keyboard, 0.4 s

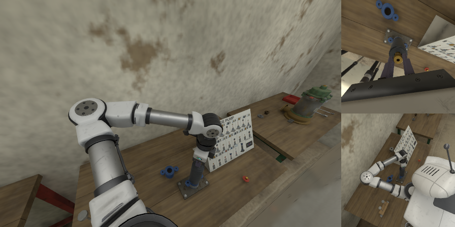R 129 483 271, -1 100 0, 48 0 88, 24. Base. Camera 729, 0 61 79, 100 0 0

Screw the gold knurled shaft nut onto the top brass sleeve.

> f11 x23
